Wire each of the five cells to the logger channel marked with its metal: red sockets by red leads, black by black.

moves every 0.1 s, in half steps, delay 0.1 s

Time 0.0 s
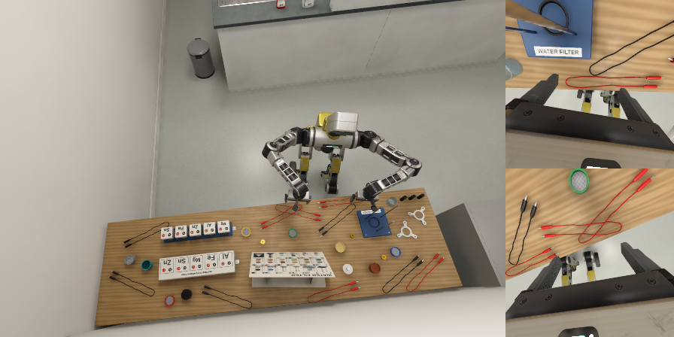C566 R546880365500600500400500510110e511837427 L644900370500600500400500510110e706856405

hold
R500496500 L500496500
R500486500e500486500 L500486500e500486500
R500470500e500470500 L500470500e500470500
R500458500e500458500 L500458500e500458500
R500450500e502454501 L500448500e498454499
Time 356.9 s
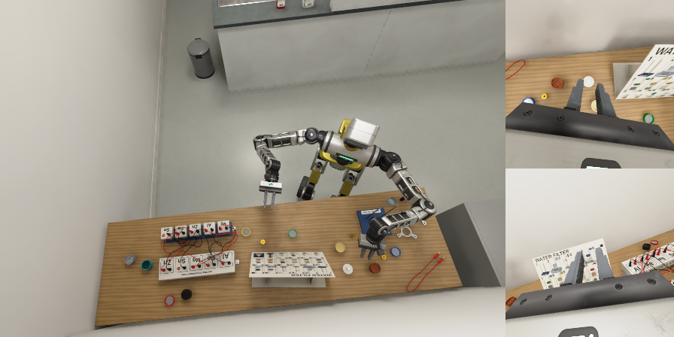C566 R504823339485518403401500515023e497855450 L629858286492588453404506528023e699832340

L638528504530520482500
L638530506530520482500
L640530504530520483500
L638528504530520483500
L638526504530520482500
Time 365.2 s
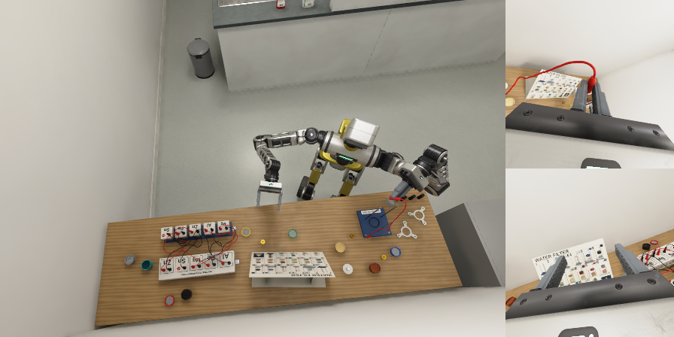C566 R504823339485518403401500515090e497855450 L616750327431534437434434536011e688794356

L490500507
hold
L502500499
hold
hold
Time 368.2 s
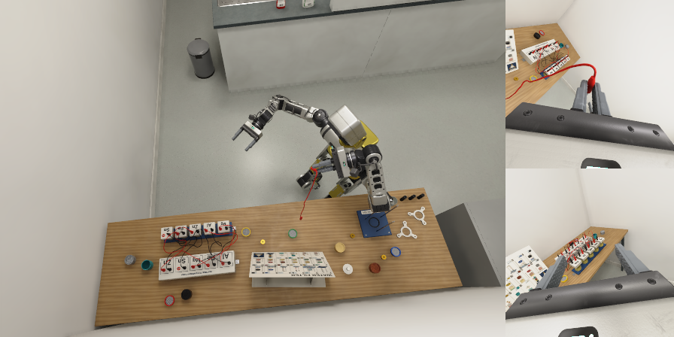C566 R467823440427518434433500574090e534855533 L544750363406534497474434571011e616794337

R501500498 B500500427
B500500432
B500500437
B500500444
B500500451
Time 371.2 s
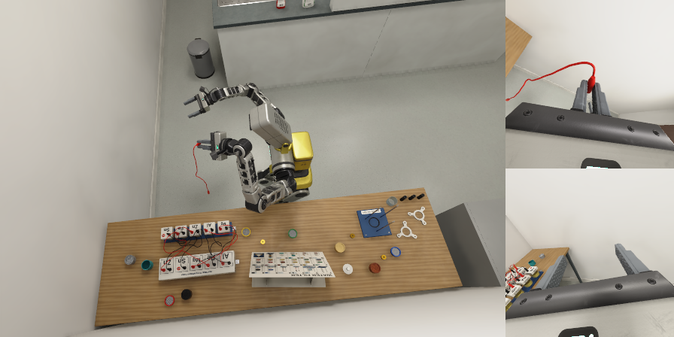C566 R380823490408518466465500594090e469855550 L424750390411534531501434576011e479794338

B574500501
L500500500 B573500500
R500500500 L500500500 B572500500
B569500500
B566500500
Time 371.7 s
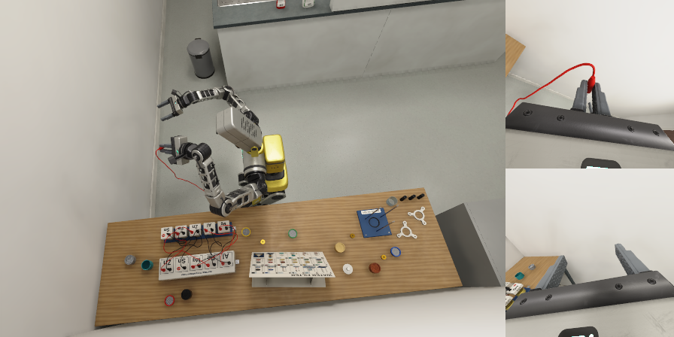C566 R341823487408518466465500594090e430855546 L385750386411534531501434576011e441794334

B563500500
B560500500
B556500500
B551500500
B546500500
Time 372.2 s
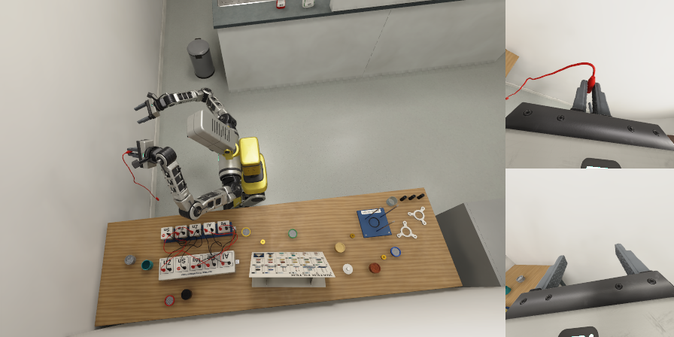C566 R309823484408518466465500594090e399855544 L353750383411534531501434576011e410794332

B541500500
B536500500
B530500500
B524500500
B518500500
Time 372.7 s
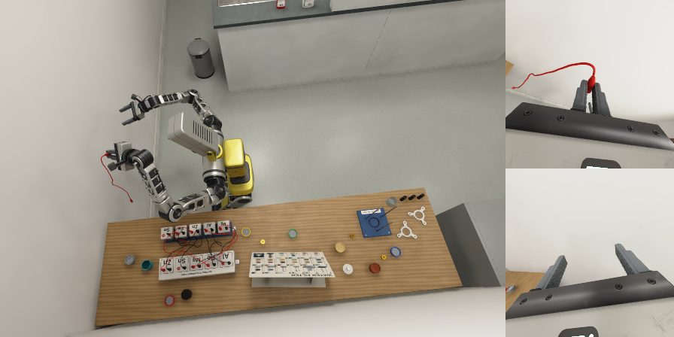C566 R289823482408518466465500594090e381855542 L333750382411534531501434576011e392794330

B512500500
hold
B501500504
B500500513
B500500525
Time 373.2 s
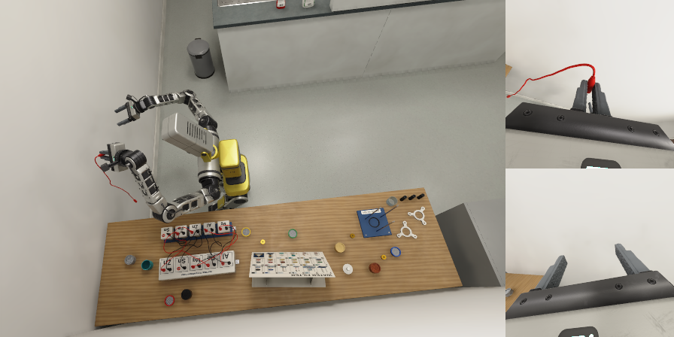C566 R285823481408518465464500593090e376855541 L330750381411534531501434576011e390794329

B500500536
R499500496 L501500498 B500500546
B501500556
L501500496 B501500564
B500500570
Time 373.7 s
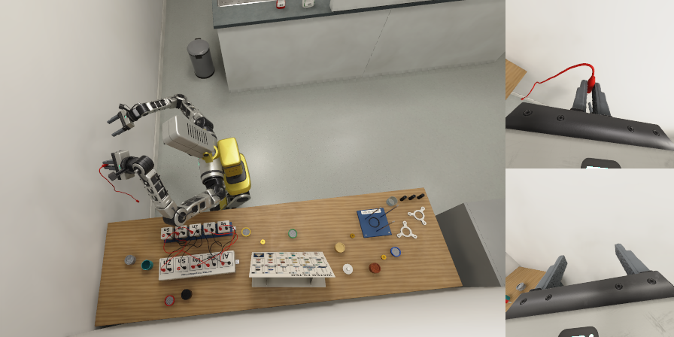C566 R278823455415518450450500586090e356855528 L338750364407534516489434575011e408794322

B500500575
B500500579
R501500498 B500500580
B500500579
B500500577
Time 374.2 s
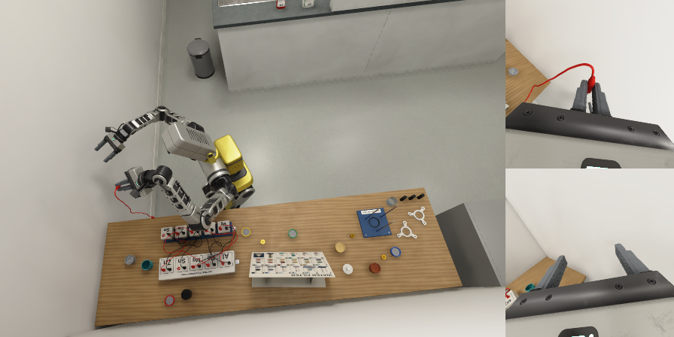C566 R276823410432518429427500569090e330855502 L359750339407534489468434568011e438794319

B500500574
B500500568
R499500502 B500500560
B500500551
B500500542
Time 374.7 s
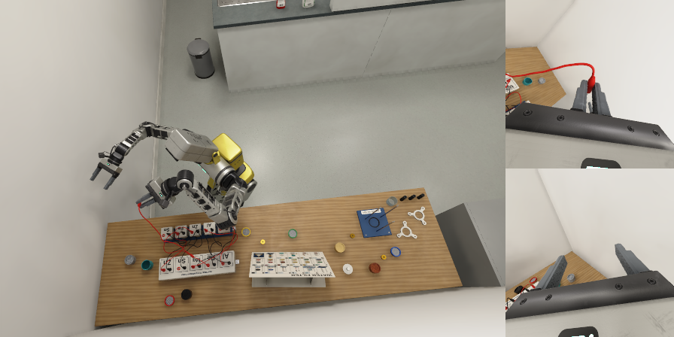C566 R284823370452518414413500549090e315855475 L383750323412534466452434558011e463794323

R499500502 L498500501 B500500531
B500500519
R499500504 B500500508
R497500503 L498500501
hold
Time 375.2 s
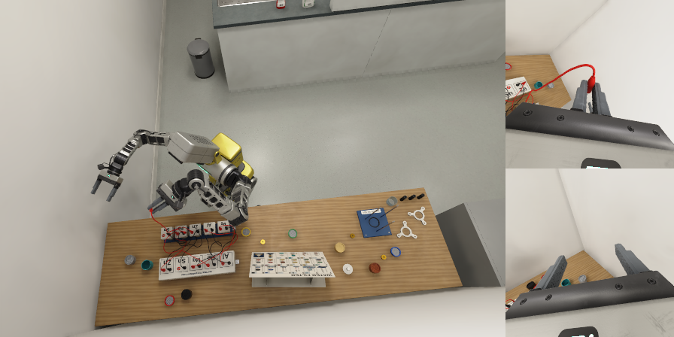C566 R289823359459518410409500541090e312855467 L391750319415534459447434554011e470794325

hold
hold
hold
hold
hold
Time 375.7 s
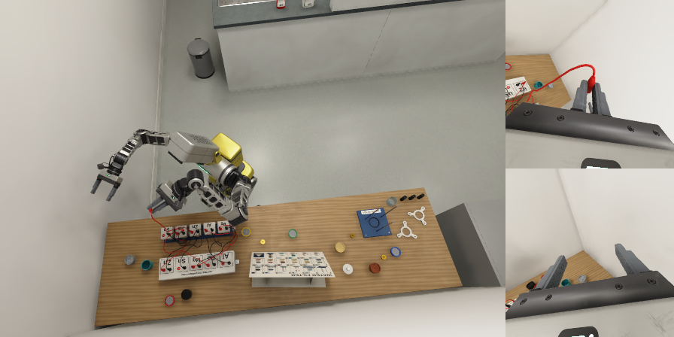C566 R289823359459518410409500541090e312855467 L391750319415534459447434554011e470794325

hold
R508504492501498498500
R524514474504492495500
R547526453507484491500e494506461
R573536433510478488500e492500446
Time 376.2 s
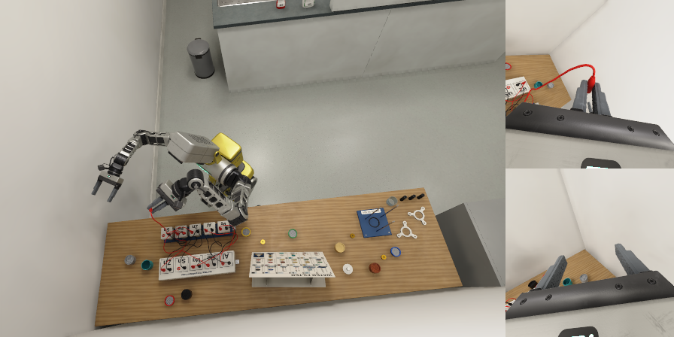C566 R292825355463520409407501538090e311856463 L391750320415534459447434554011e470794325

R602544419515472485500e493498429
R629550412518464486500e497498416
R654554411524458490500e503496403
R675558417527456493500e507484396
R688558431530456496500e514474392
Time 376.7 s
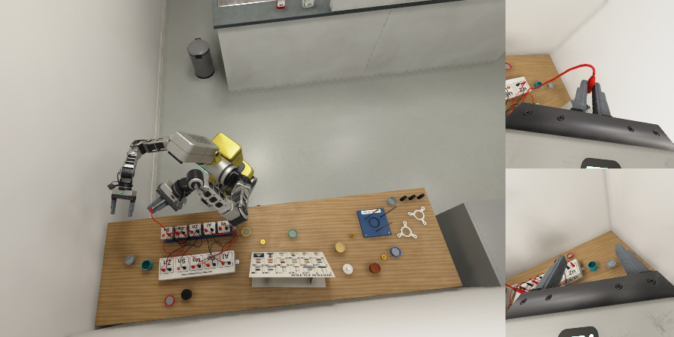C566 R325838333495538408401508509090e311855440 L391750320415534459447434554011e470794325

R691560450532456503500e525470391
R687560472533456509500e534466395
R672560488532458513500e536464408
R649558503529464514500e537464421
R621554512527470516500e539466434
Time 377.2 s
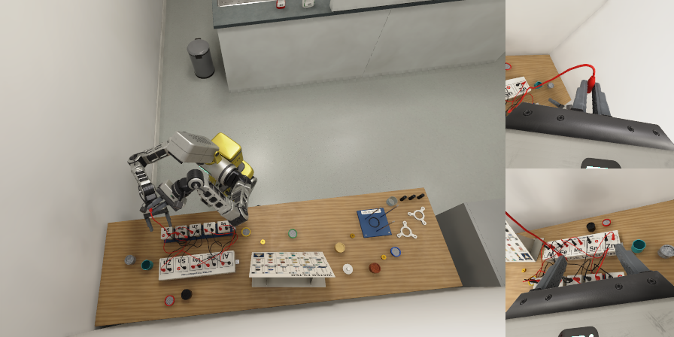C566 R373854323524564427404505472090e319846414 L391750319415534459447434554011e470794325

R593546518521476514500e533474449
R564534516515484513500e524478465
R538522511510490509500e517488478
R517510505e507494491
hold
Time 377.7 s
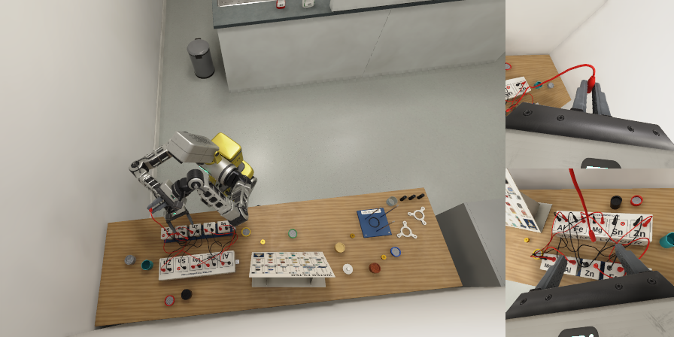C566 R392864326527577442409500458090e325841405 L391750319415534459447434554011e470794325

hold
hold
hold
hold
hold
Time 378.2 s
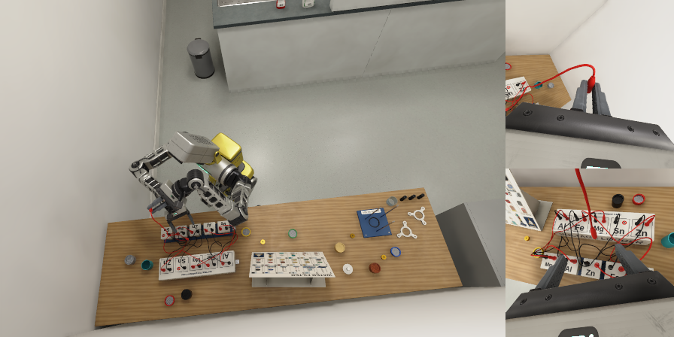C566 R392864326527576442410500457090e325841405 L391750319415534459447434554011e470794325

hold
hold
hold
hold
hold
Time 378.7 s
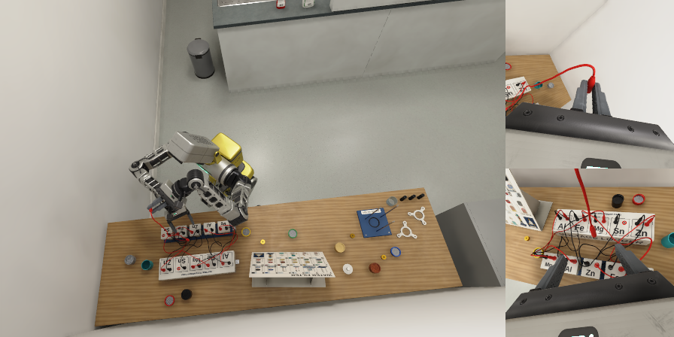C566 R392864326527576442409500457090e325841405 L391750319415534459447434554011e470794325

hold
hold
hold
hold
hold
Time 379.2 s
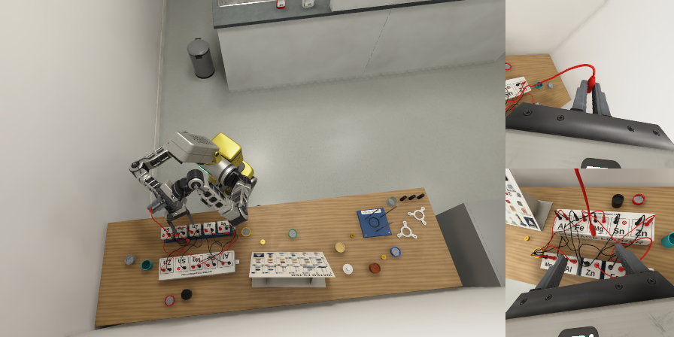C566 R392864326527576442409500457090e325841405 L391750319415534459447434554011e470794325

hold
hold
hold
hold
hold
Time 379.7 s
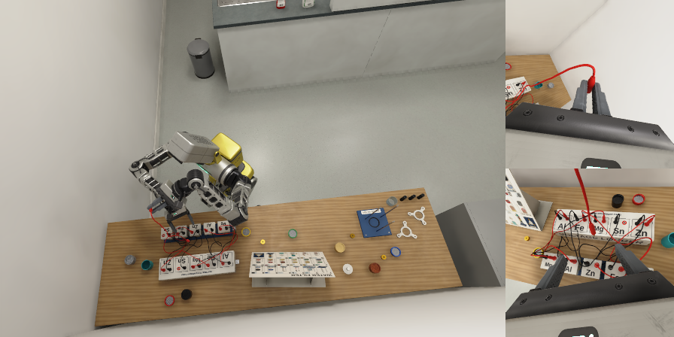C566 R392864326527576442409500457090e325841405 L391750319415534459447434554011e470794325

hold
hold
R502516484501500502470
R503532466501500504460
R507538454500498506460
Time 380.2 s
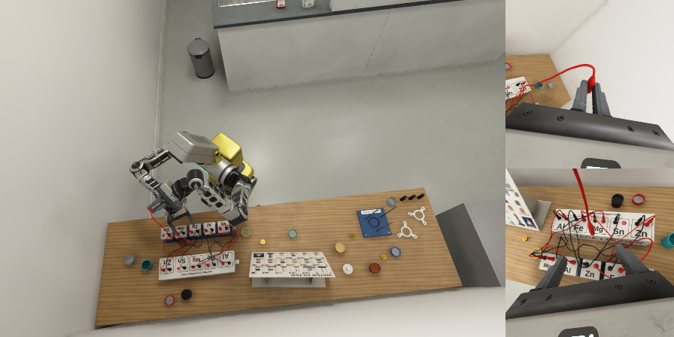C566 R392867323526577442410499457060e327842403 L391750320415534459447434554011e470794325

R509534455501498504480
R512524458501500502500
R513514460
R515506461
R514504465
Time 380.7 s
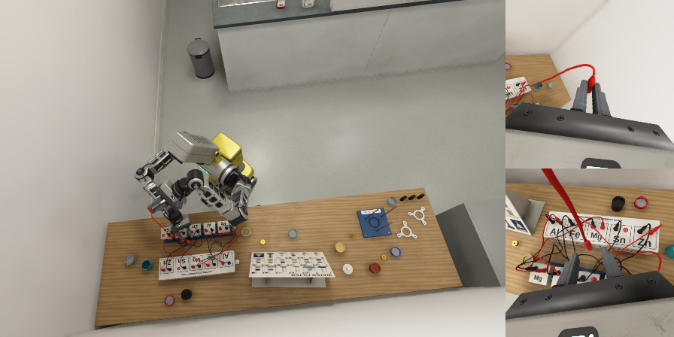C566 R395872312525578443410497457040e334844395 L391750319415534459447434554011e470794325

R510502480
hold
hold
hold
hold
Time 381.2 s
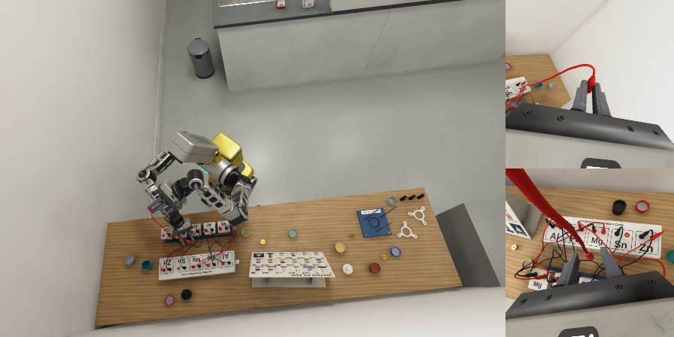C566 R396873309525578443410497457040e336844394 L391750320415534459447434554011e470794325

R501498496
R502498492499500502460
hold
R502500499500500500500
hold
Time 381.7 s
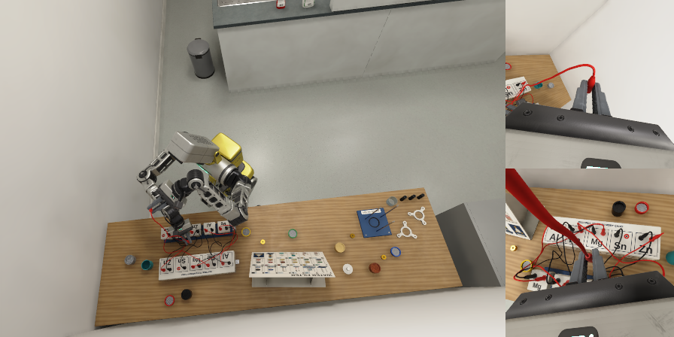C566 R397872308524578443410497457011e337844393 L391750319415534459447434554011e470794325

hold
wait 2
R484492477500506500500 L491524479502498499500
R466484451499514498500 L483548456505494495500
R452476428499522498500 L479560434511488491500
R442474417499526498500 L481554428516482488500
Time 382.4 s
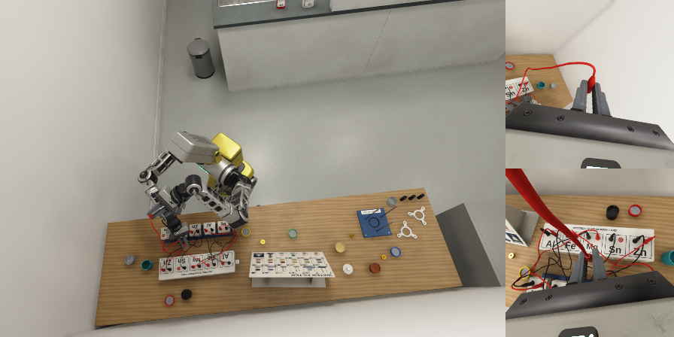C566 R391870299520578440406498465011e340842390 L388758311419539457443434549011e469798322

R436478411497528497500e546478471 L488552426518478486500
R436488411497528497500 L495556428521474483500
R445516422497526497500 L512562441522470481500
R459544439498520499500 L530570459522468481500
R474568461498512499500 L547584482522470481500e527518487
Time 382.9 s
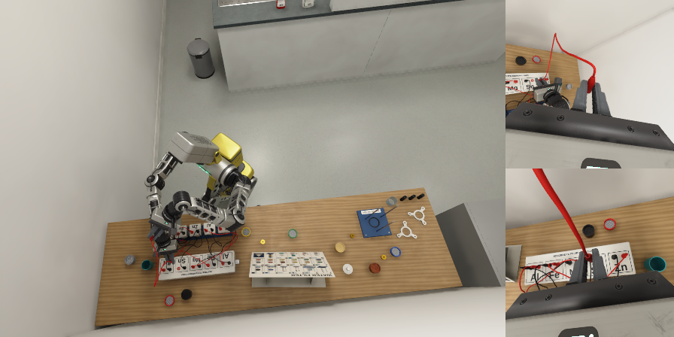C566 R376871279508577436401500487011e354841383 L389774295438559449424438520011e466800320

R486582482498506499500 L558598500522472481500e540526482
R495588495 L561602511519474483500e552528484
R499586498 L555602511517476484500e556526487
R500576500 L541590510513482489500e554518494
R502562501 L527572508510490493500e542516497
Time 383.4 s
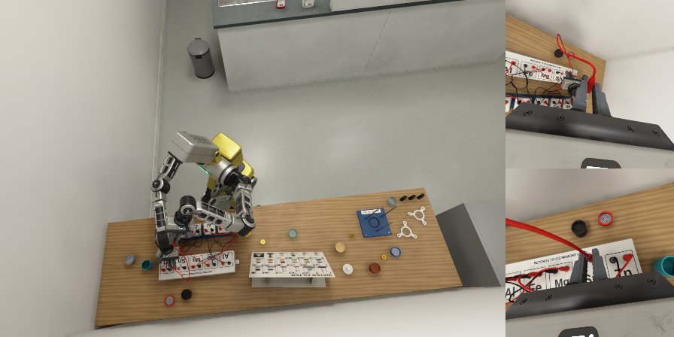C566 R374893276507576436401500490011e355852382 L403800296459574447415448493011e479806316

R499536502 L513540504
R500512500 L504514501
hold
hold
hold
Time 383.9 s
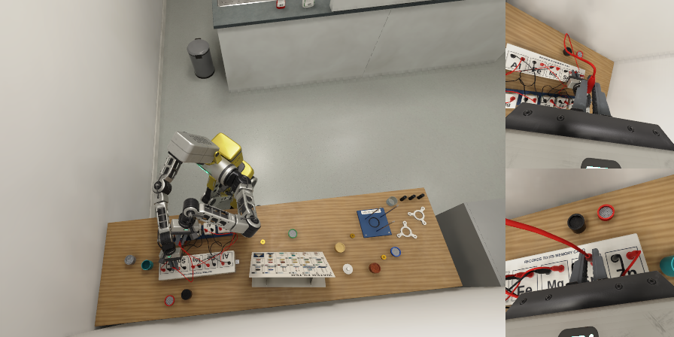C566 R374897276507576436401500490011e356855382 L405805297461576449414449490011e482808316

hold
hold
hold
hold
hold
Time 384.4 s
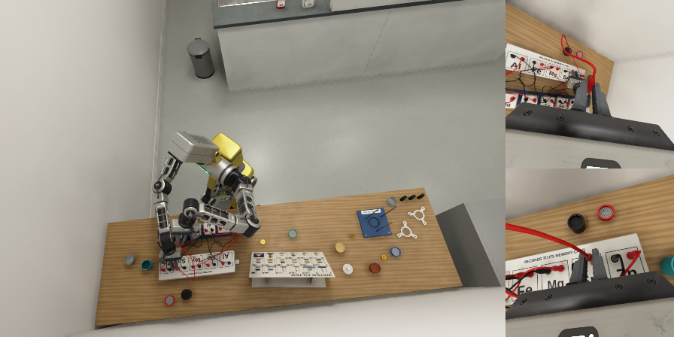C566 R374897276507576436401500490011e356854382 L405805297461576448414449490011e482808316

R499512502
R499524502502498501500
R499528502
R499522502502500501500
R499518502
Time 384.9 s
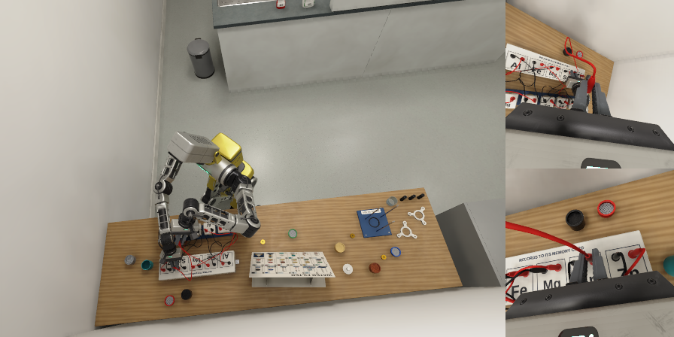C566 R374902277507577437401500489011e357857383 L405805297461576448414449490011e482808316

R500516500
R500514500
R500512500
R500508500
hold
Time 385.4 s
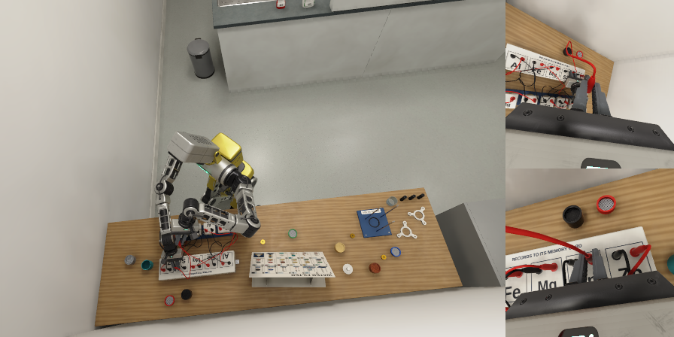C566 R374905277507577437401500489011e358858383 L405805297461576448414449490011e482808316

hold
R500506500
R500510500
R500520500
R499530502
R499532502
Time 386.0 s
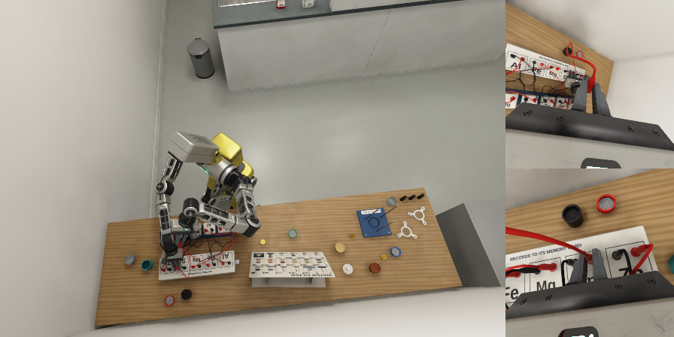C566 R374907277507577436401500489011e358860383 L405805297461576448414449490011e482808316

R499536504
R499530504
hold
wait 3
R499516502 L499500498
R500504500506500500512 L500500500
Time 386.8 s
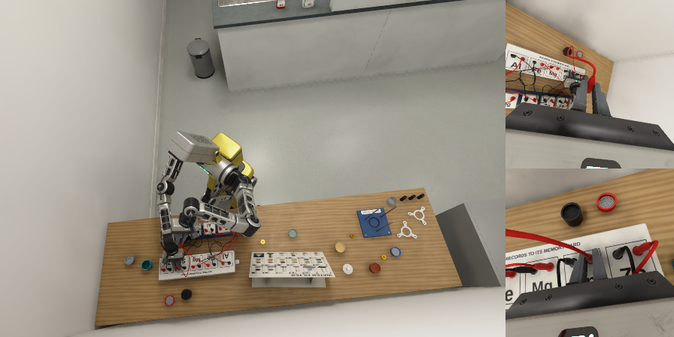C566 R374909277507576435401500489011e358861383 L405805297461576448414449490011e482808316

R500500500
hold
hold
R499494502
R498480514e468484510
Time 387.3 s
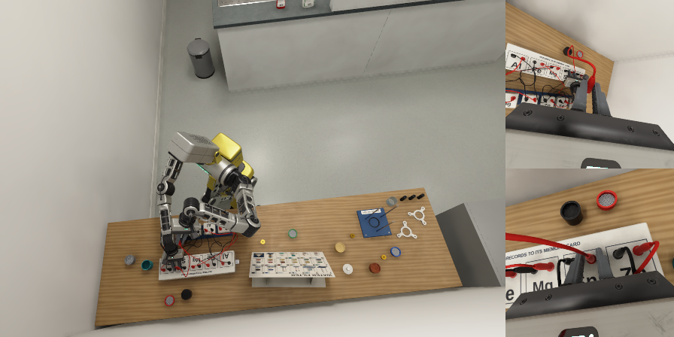C566 R374909277507577437401500489023e358860383 L405805297461576448414449490011e482808316

R496460528e448480516
R495438532e444470522
R497422526
R497404526
R492392529500502500500
